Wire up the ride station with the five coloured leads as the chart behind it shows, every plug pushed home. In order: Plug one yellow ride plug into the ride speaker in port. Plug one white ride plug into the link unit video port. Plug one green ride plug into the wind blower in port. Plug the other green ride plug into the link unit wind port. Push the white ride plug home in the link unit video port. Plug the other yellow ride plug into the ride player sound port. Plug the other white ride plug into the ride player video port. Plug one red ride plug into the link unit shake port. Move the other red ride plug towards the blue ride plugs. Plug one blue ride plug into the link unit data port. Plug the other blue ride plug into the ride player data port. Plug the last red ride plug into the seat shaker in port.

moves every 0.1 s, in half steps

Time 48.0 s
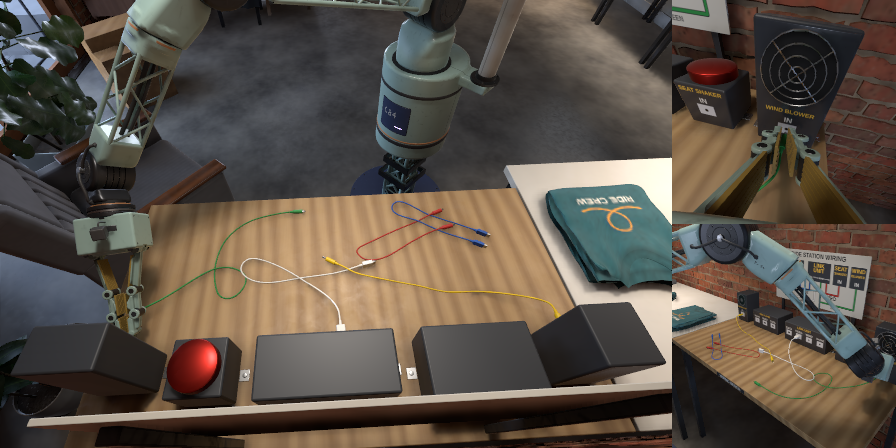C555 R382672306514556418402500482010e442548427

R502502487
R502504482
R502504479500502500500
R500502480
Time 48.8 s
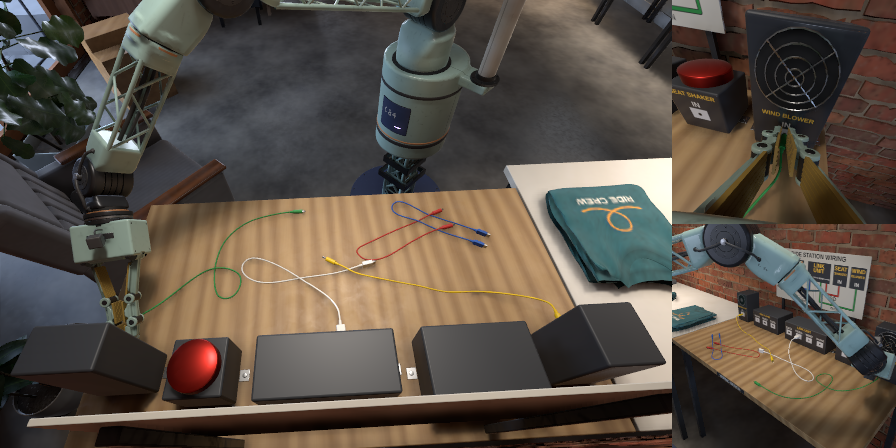C555 R382673302514556419401500483010e443550425

hold
R500500497499500501510
R499500501497500500500
R500502503
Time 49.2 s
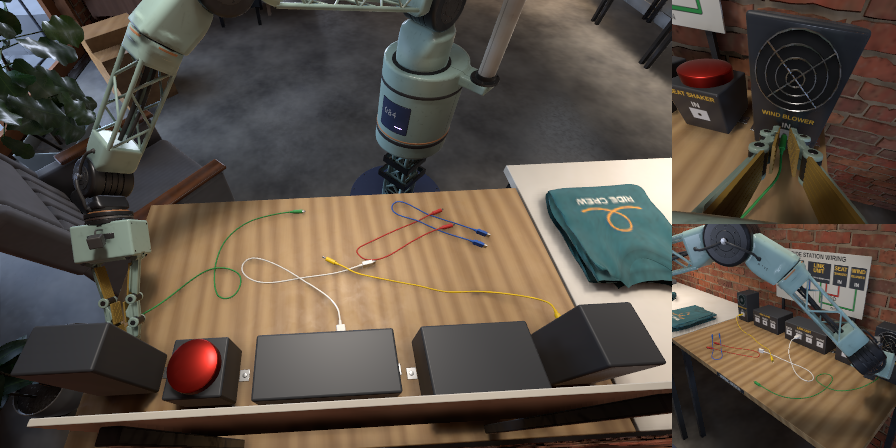C555 R382673302514556418401500483020e443550425

hold
hold
hold
hold
hold
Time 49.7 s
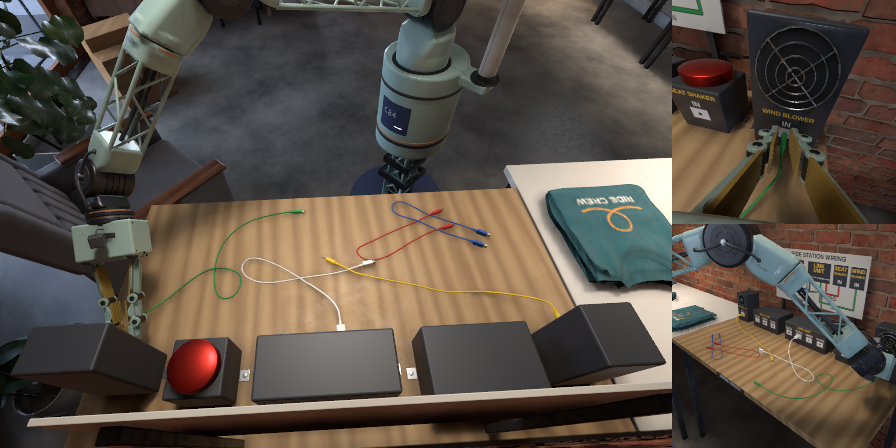C555 R382673302514556418401500483020e443550425

R501500501511506500500
R501500504523512503500
R503496503528516503500
R501498504528516503500
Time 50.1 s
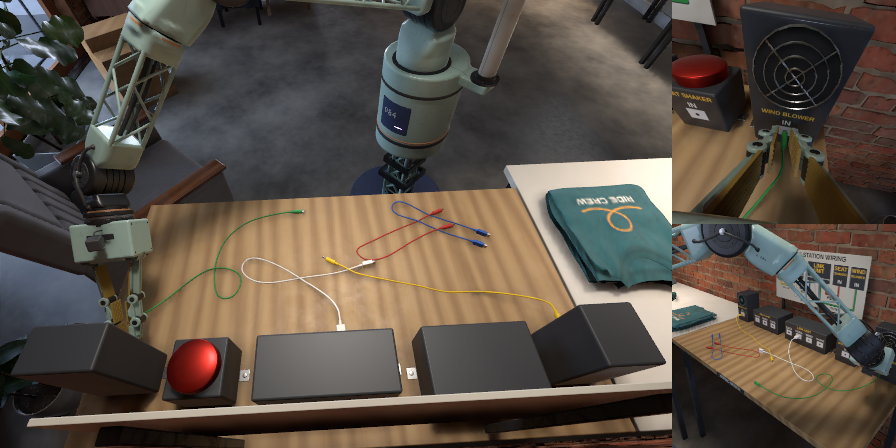C555 R382673303508565424401501490020e447544423

R501500501518512502500
R501498501
hold
hold
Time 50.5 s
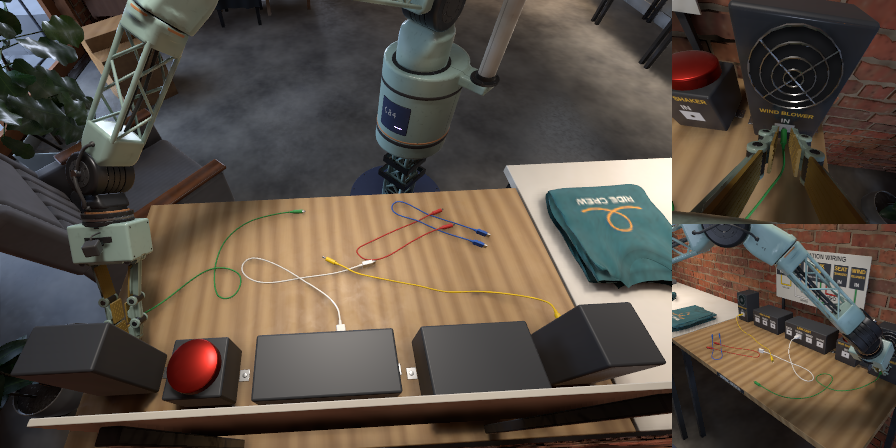C555 R382673303504570429400500495020e450539421

hold
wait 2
R501502501
hold
hold
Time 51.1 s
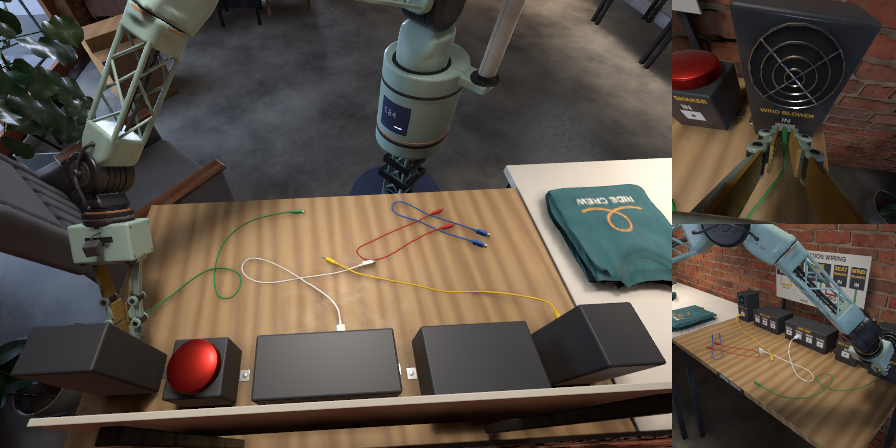C555 R382673303504571429400500495020e450539421

hold
R499500501
R497500503500500500479
hold
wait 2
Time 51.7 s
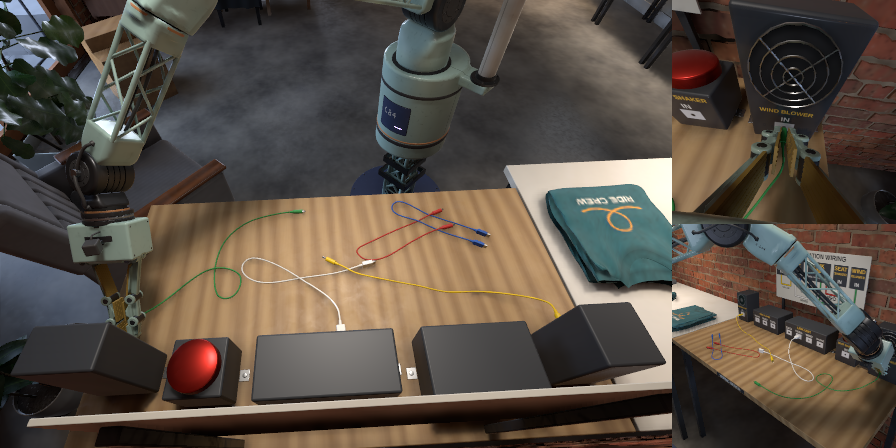C555 R382673304504571429400500495010e450539422

hold
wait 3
R500500492501502501500
R500498483503504500500
R502496476503504500500
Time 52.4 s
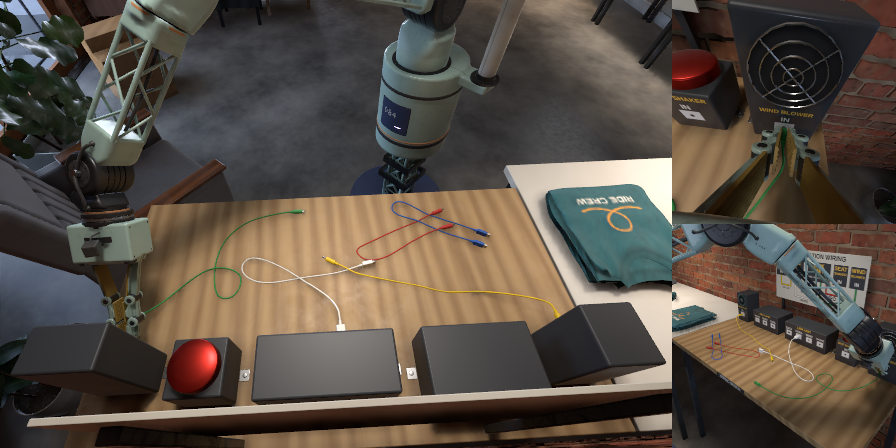C555 R382673303503572430400500496010e451539421

R501498472501506501500
hold
R499498479
hold
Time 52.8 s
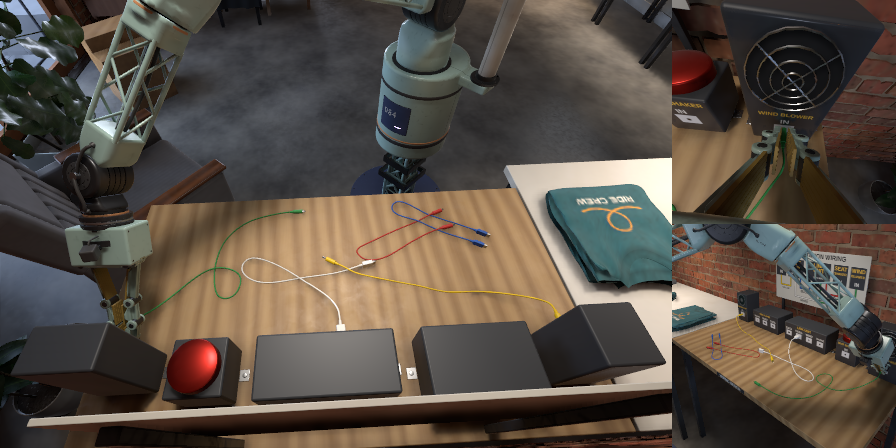C555 R382673302501573432400500499010e452538420

hold
R499498493
R498500504
R500500506
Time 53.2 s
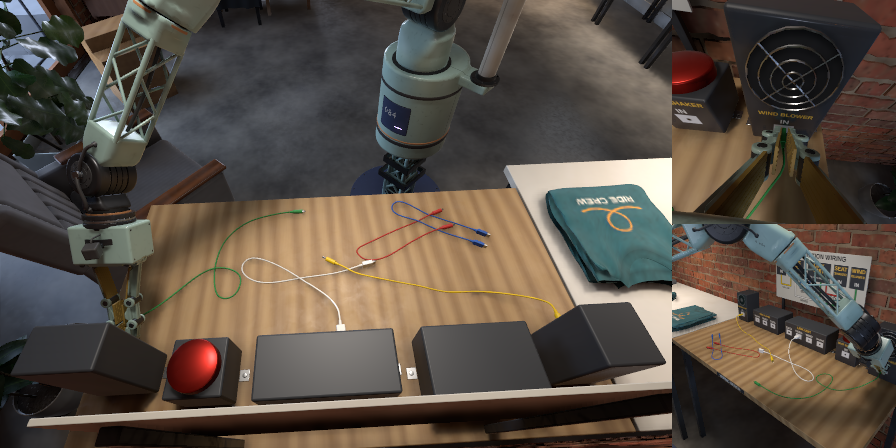C555 R382673302500571430400499499010e452538420

hold
hold
hold
R500500500499498499513
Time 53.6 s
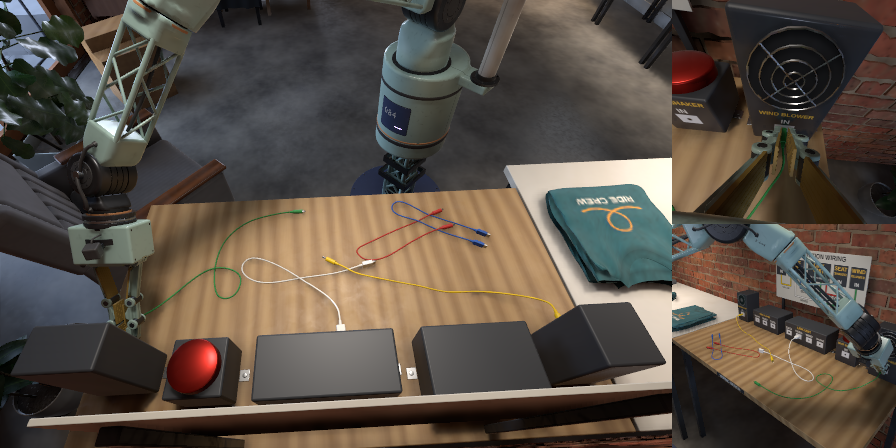C555 R382673302500572431400500499010e452537420

R500498497
hold
hold
hold
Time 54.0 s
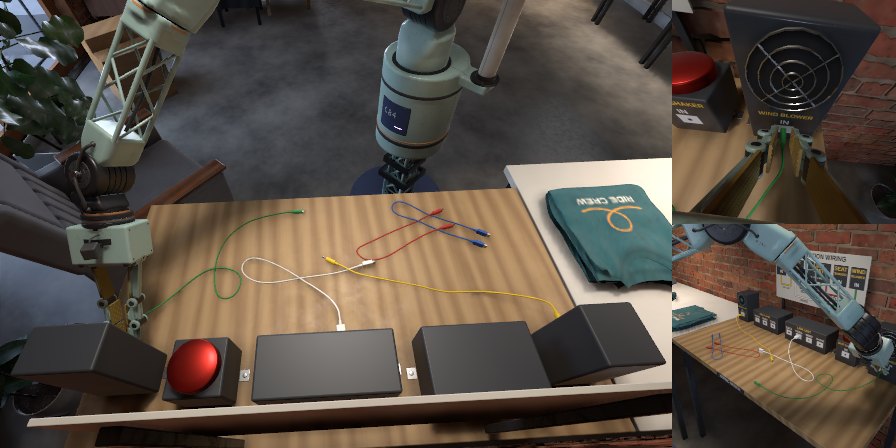C555 R382673302501572431400500499023e452538420

hold
hold
R500490506
R503478514500498500500
R511460534500488500500
